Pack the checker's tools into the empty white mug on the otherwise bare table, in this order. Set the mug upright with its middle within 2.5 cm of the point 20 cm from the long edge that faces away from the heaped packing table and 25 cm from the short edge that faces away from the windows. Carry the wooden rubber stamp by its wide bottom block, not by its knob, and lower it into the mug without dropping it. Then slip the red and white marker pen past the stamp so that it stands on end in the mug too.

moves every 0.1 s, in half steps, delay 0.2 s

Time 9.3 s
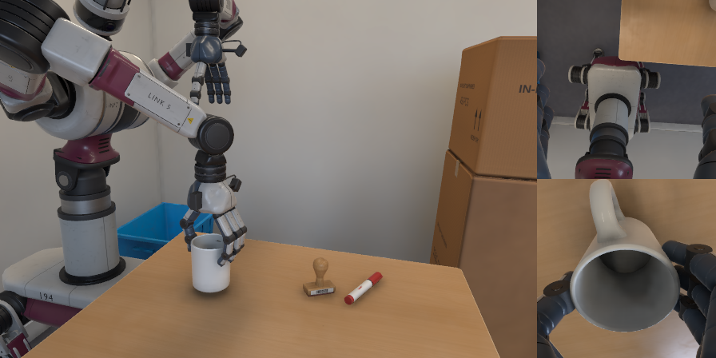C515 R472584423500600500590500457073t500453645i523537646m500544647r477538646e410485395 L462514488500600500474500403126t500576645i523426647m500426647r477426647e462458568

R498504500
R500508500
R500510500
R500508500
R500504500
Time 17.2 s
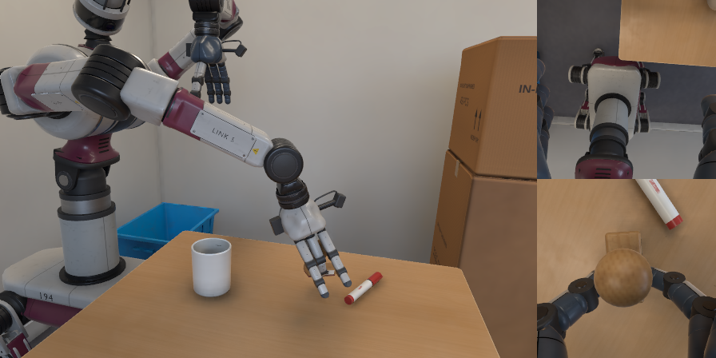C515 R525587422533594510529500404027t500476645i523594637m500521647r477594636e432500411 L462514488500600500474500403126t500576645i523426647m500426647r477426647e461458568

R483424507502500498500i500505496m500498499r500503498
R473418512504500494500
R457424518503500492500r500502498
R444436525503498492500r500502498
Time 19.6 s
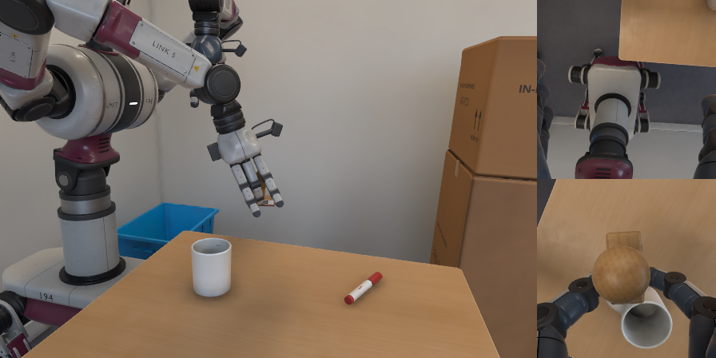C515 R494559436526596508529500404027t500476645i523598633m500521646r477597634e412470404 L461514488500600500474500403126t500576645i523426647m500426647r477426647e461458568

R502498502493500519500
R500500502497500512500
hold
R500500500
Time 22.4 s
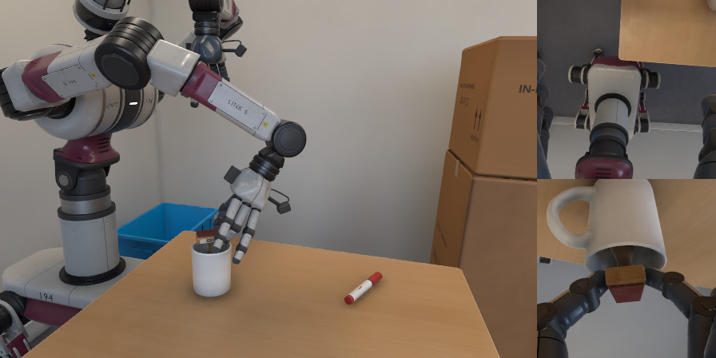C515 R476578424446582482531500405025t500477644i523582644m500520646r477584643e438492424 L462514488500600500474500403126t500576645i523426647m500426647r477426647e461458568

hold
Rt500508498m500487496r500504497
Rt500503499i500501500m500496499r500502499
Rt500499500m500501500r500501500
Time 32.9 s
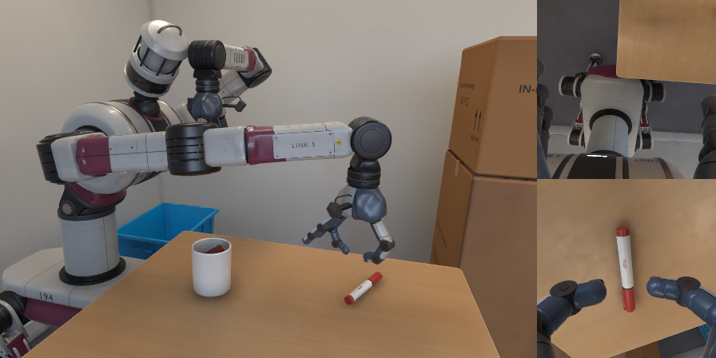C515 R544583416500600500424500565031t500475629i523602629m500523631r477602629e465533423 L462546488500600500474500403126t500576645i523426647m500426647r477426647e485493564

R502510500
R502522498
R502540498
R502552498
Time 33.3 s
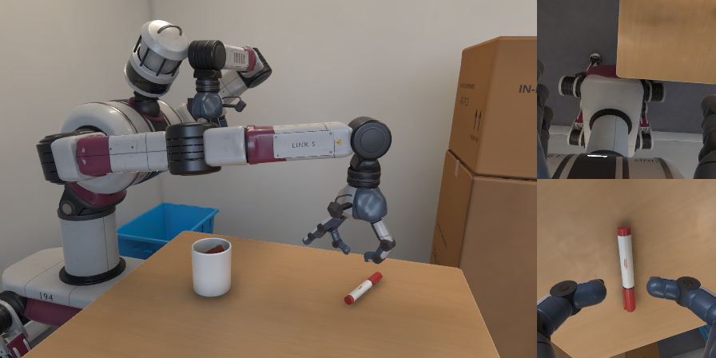C515 R544585416500600500424500565031t500475629i523602629m500523631r477602629e465534423 L461546488500600500474500403126t500576645i523426647m500426647r477426647e485493564

R500564500
R502566500e495538488
R500558500
R500546500
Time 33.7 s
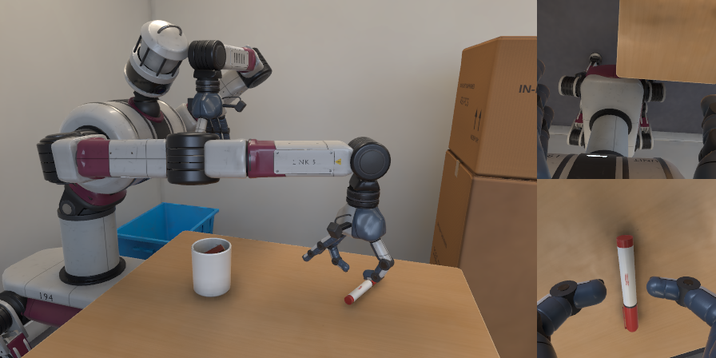C515 R544598416500600500424500565031t500475629i523602629m500523631r477602629e465540421 L461546488500600500474500403126t500576645i523426647m500426647r477426647e485493564

R500532498
R500522500
R500512500
R500506500
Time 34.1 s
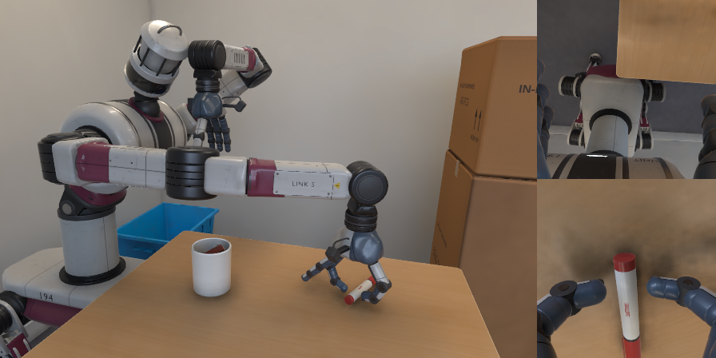C515 R544605416500600500424500565031t500475629i523602629m500523631r477602629e465544420 L461546488500600500474500403126t500576645i523426647m500426647r477426647e485493564

hold
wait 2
Rt500507500m500492500
R502500500t500510500m500488500
Rt500510500
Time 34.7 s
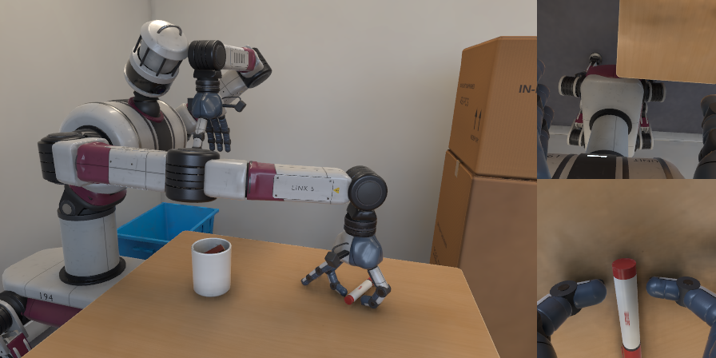C515 R544606416500600500424500565030t500475629i523602629m500523630r477602629e465545420 L461546488500600500474500403126t500576645i523426647m500426647r477426647e485493564

Rt500509500m500495500
Rt500496499m500500499
Ri500499501r500498502
Ri500498502m500499499
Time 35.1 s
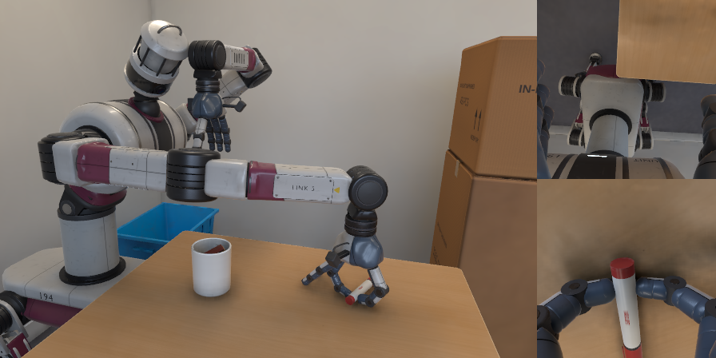C515 R544606416500600500424500565014t500483630i523602629m500515631r477602629e465545421 L461546488500600500474500403126t500576645i523426647m500426647r477426647e485493564

Rt500499500m500497500r500497502
Ri500499501r500498502
R500500500t500501500m500498500
Rt500501500m500498500
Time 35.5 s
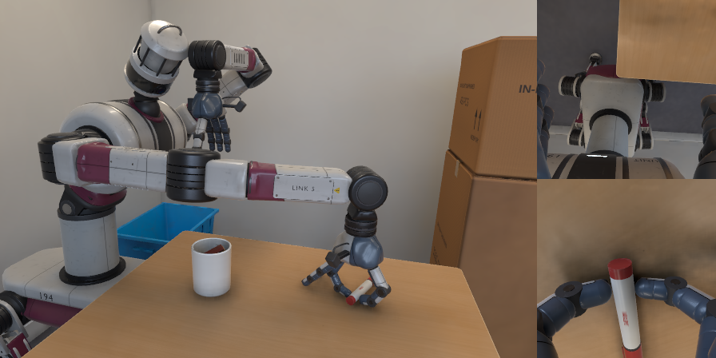C515 R544606416500600500424500565016t500479629i523601631m500513630r477600631e465545421 L461546488500600500474500403126t500576645i523426647m500426647r477426647e485493564

hold
Rt500501500r500499500
hold
hold
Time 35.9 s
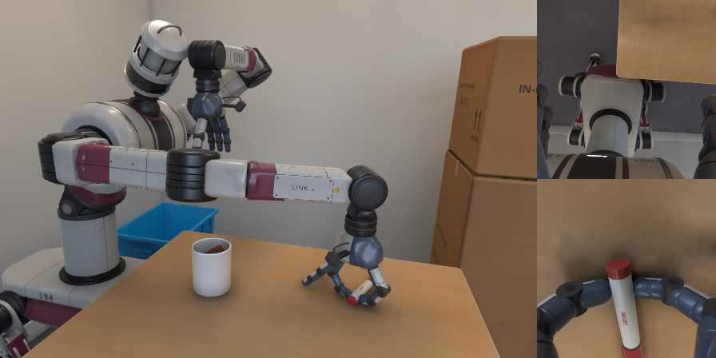C515 R544606416500600500424500565015t500480629i523601631m500512631r477600631e465545421 L461546488500600500474500403126t500576645i523426647m500426647r477426647e485493564

R500498500r500499501
R500494500
R500484500m500499499
R500470500
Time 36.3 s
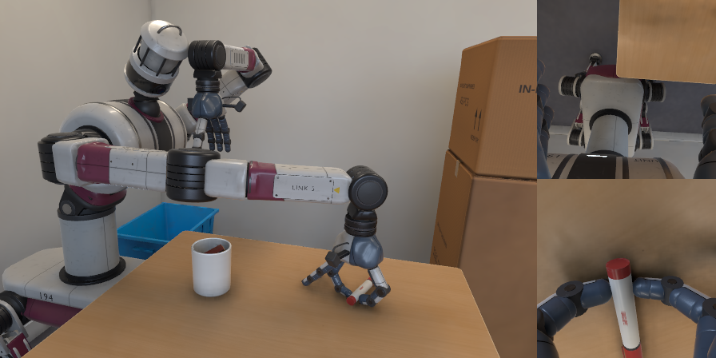C515 R544606416500600500424500565015t500480629i523601631m500512631r477600631e465544420 L462546488500600500474500403126t500576645i523426647m500426647r477426647e485493564

R500460500
R500452500
R500448500
R500448500
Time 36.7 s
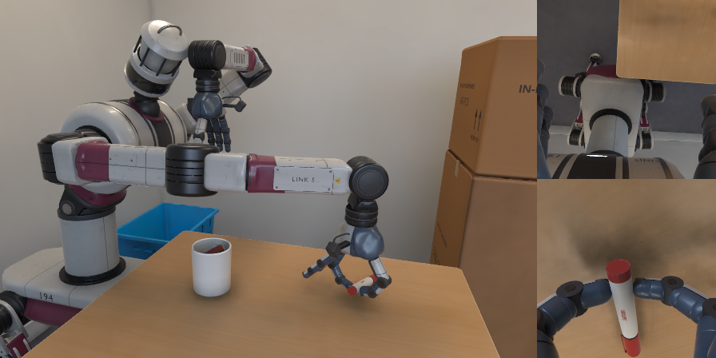C515 R544597416500600500424500565015t500480629i523601631m500512631r477599632e465540421 L462546488500600500474500403126t500576645i523426647m500426647r477426647e485493564

R500448500
R500448500
R500452500
R498464502
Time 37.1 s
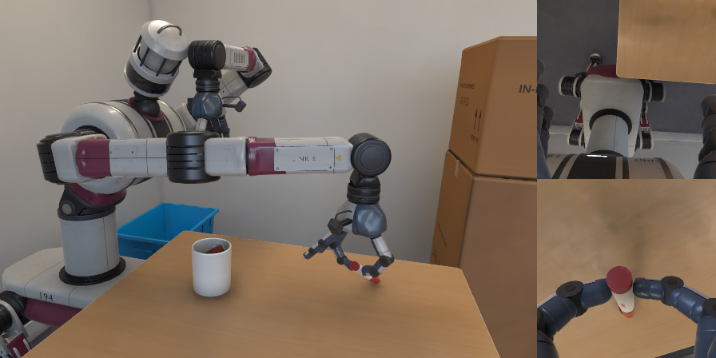C515 R544588416500600500424500565015t500480629i523601631m500512630r477599632e465535424 L462546488500600500474500403126t500576645i523426647m500426647r477426647e485493564

R500478500
R500492500
hold
hold
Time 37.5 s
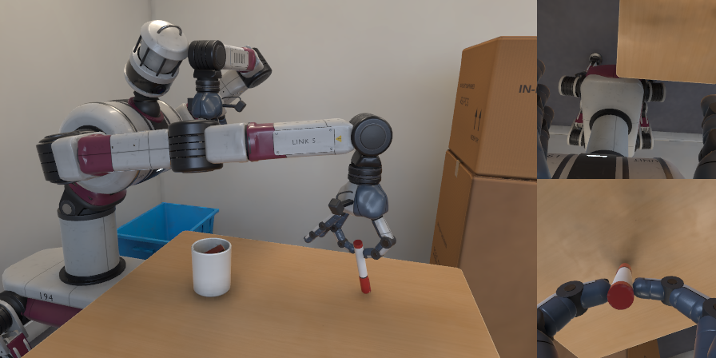C515 R544581416500600500424500565015t500480629i523601631m500512630r477599632e466532426 L461546488500600500474500403126t500576645i523426647m500426647r477426647e485493564

R500494498t500502499m500498499
R498488500500502500500t500503499i500498502m500497499r500497503
R492480503500510502500i500496503r500495504
R484474501498518502500i500496503
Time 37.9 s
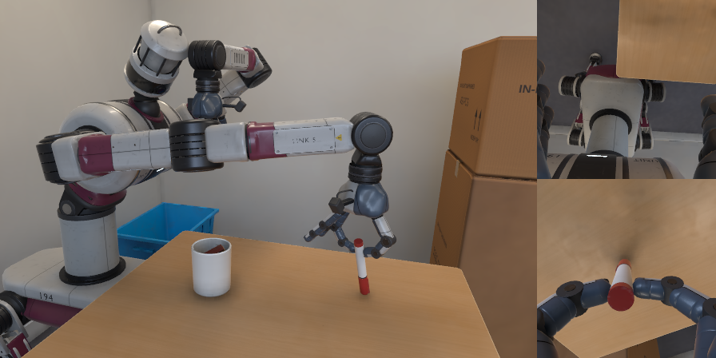C515 R544580416500600500424500565014t500480629i523601631m500512630r477599632e466531426 L462546488500600500474500403126t500576645i523426647m500426647r477426647e485493564

R474468502498528504500i500497502m500496499r500498501e481484463
R464466505498538506500i500496503r500498501
R460464505496544506500i500495504r500497502
R458464505496546506500
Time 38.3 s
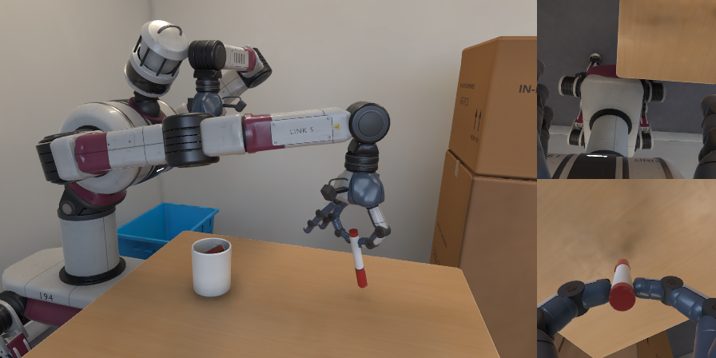C515 R540574417498600499436499577013t500481629i523596634m500511631r477594636e462528419 L461546488500600500474500403126t500576645i523426647m500426647r477426647e485494564

R456466506497548508500
R456468508497548508500t500503499m500496498r500498501
R456466508499548508500r500497502
R454466506501548508500r500497502
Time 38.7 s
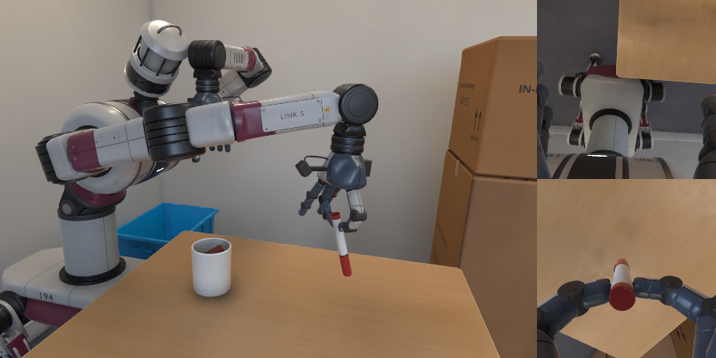C515 R530566418492600497470500595013t500481629i523592638m500511631r477591638e457522412 L462546488500600500474500403126t500576645i523426647m500426647r477426647e485494564

R456466506501548510500i500499500r500497502
R458466505501550510500
R458466503501550510500i500499501r500498501
R456466504503548508500i500496502
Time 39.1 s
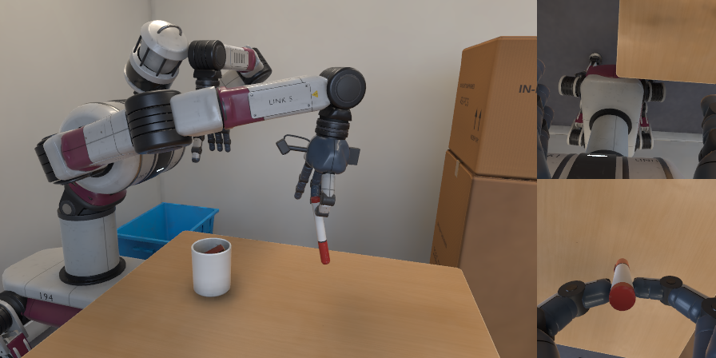C515 R521559419486599500501500600013t500481629i523591638m500511631r477588640e452518408 L462546488500600500474500403126t500576645i523426647m500426647r477426647e485494564

R454470506503548508500
R454474506503548510500i500500499
R452480504505548510500i500500499r500501500
R448488504505548508500
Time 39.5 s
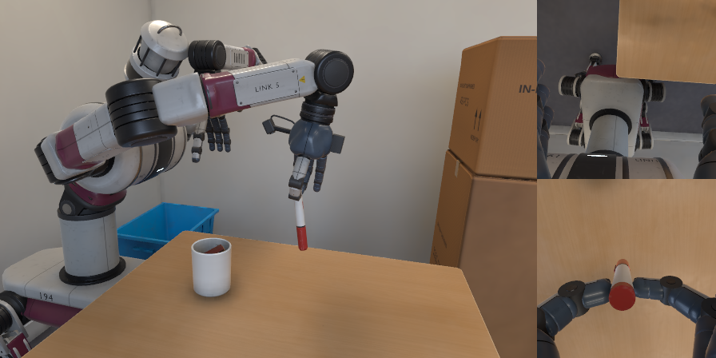C515 R511552421481598508540500591013t500481629i523587640m500511631r477586641e445514402 L461546488500600500474500403126t500576645i523426647m500426647r477426647e485493564

R446494504506548505500i500499501
R446498506506548505500
R444500507507548507500m500495497r500501499e444510454
R444500507507548507500i500499501e446516456
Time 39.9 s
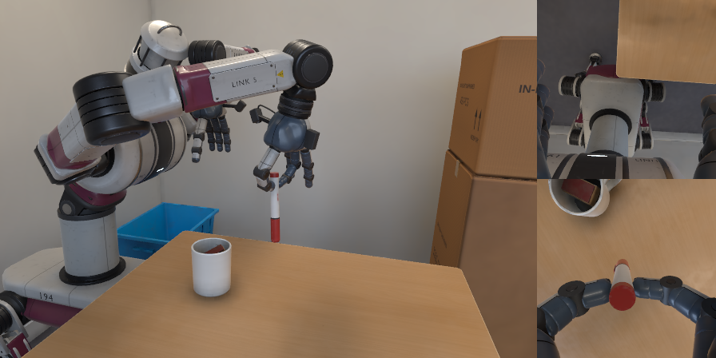C515 R501550422482597517567499575013t500481629i523588640m500511631r477588641e435513393 L462546488500600500474500403126t500576645i523426647m500426647r477426647e485493564

R450500504506544505500e449518460
R458500503506538504500m500496498r500499500e455516468
R470500502504526504500
R484500501504516504500i500501499m500497498r500500499
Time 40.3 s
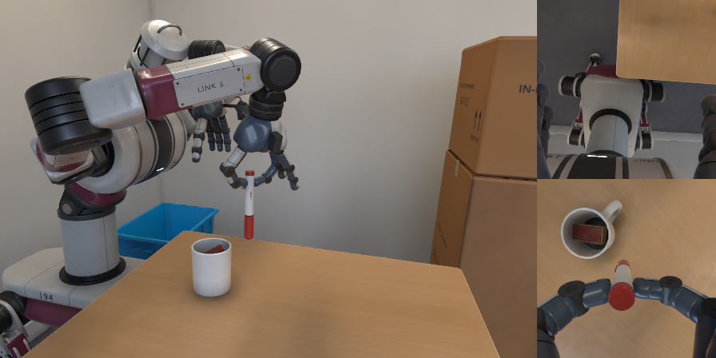C515 R489550423486595527588500548012t500481629i523587640m500511631r477588640e423517384 L461546488500600500474500403126t500576645i523426647m500426647r477426647e485493564

R492500501i500502498r500502499
Ri500503498r500503499
Rr500503499
hold
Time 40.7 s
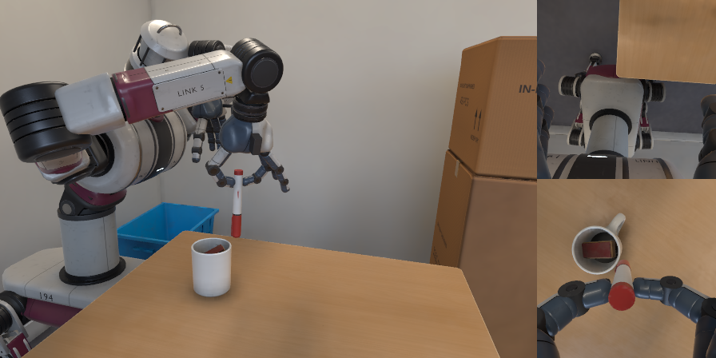C515 R486550423487594530592500539013t500481629i523588640m500511631r477589639e421517383 L461546488500600500474500403126t500576645i523426647m500426647r477426647e485493564

R498500502
R486502505500500498500
R473504510
R453508516500500496500
